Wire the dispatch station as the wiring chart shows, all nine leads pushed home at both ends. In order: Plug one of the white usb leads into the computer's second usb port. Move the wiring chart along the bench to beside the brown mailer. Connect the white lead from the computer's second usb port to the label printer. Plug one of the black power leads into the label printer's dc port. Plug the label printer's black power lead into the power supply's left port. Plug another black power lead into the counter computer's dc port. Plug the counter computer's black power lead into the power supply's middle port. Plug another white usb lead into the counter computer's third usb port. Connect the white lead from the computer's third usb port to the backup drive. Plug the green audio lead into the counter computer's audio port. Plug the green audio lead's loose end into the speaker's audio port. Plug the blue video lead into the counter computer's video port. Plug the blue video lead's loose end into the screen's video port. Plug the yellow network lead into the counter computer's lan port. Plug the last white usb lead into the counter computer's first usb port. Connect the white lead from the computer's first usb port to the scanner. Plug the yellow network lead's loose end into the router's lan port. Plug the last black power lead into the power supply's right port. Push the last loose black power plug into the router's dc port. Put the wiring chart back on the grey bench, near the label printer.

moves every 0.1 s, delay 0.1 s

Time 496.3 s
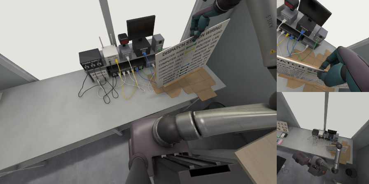C561 R561571362504599485475515596000t515538624i517551624m507545562r490543556l478542551e599558273 E494561

B462551500
B459553501
R500498499 B459554501
B460552501
B463549501
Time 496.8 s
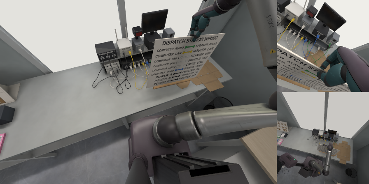C561 R561571363503599485476515596000t516538624i517551624m507545562r490543556l478542551e600559274 E494561

B467543501
B473536500
B479527500
B487517500
hold
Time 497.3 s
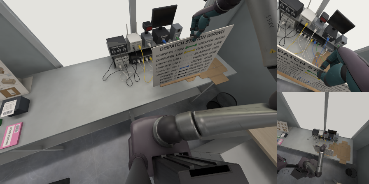C561 R561570363504599486476515596000t516538624i517551624m507545562r490543556l478542551e601558275 E494561

hold
hold
hold
hold
hold
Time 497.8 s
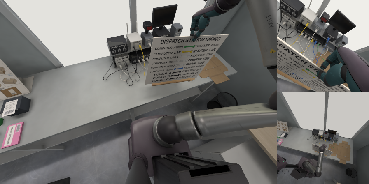C561 R561571363503599485476515596000t517538624i517551624m507545562r490543556l478542551e600558274 E494561

hold
R497498499t505525489
R483500497500501500500
R465502494
R447504492500502499500e488486502
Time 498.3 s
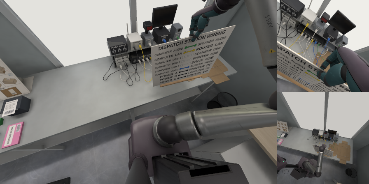C561 R556571362503599485476515596000t517538624i517551624m507545562r490543556l478542551e599558274 E494561

R436505491500503499500e483481503
R431506490501503499500e479477504
R429507490501503499500t504525489e476476506
R429507489501503499500e473475508
R429507490500503499500e470474510
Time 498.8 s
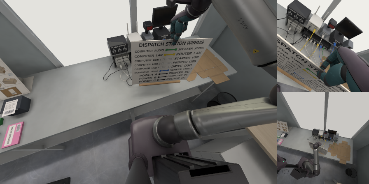C561 R533574359505599486480515597000t517538624i517551624m507545562r490543556l478542551e592550276 E494561

R429507489500503500500e466473511
R429507489500503500500e463472511
R429508488e460473510
R429508487500502500500e457473510
R429508487e453474508
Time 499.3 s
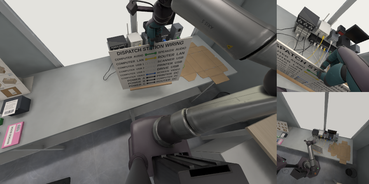C561 R503578355505599486484515597000t517538624i517551624m507545562r490543556l478542551e577539280 E494561

R430508486501501500500e450474505
R431508485501501500500e447476502
R432508484e443477498
R434508484e442479494
R437507484e444484496
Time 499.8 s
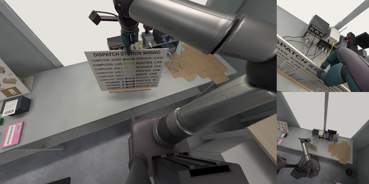C561 R479582350505599486485515598000t517538624i517551624m507545562r490543556l478542551e557530281 E494561

R443506486t503525489e449488495
R451505487e455491495
R457504489e465495503
R459503489e477500521
R456505489e484508544
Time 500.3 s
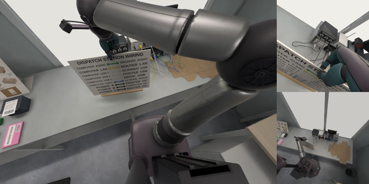C561 R460585346505599486485515598000t516538624i517551624m507545562r490543556l478542551e541526281 E494561

R452508490e482514559
R446514491500499500500
R441521493
R443531499
R448540507
